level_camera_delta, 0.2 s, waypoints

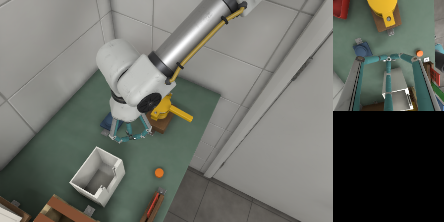R -59 602 304, 0 100 0, 27 0 -96, 11, tips 0 -10 199, 11 6 199, -11 6 199. Base. Camera 674, 7 83 55, 100 -8 0

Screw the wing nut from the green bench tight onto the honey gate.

R525449526500547500489t500507498i489494495m511495496 B500500500
